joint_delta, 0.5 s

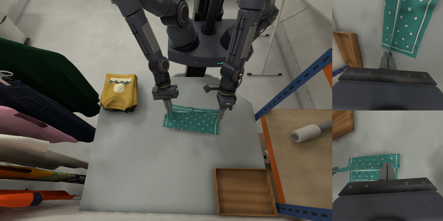R joints 29 34 18 127 15 -16 -31, 472 -215 77, 58 22 -79, -4 -95 -29, 1. L joints -54 57 -36 111 -26 3 -36, 494 24 77, 49 -2 -87, -87 5 -49, 2. Torso joints 535. Base. Camera 817 -208 817, -42 -3 -91, -3 100 -2

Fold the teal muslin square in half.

R551551524560473392495499 L453561460563526395521498 B500500500
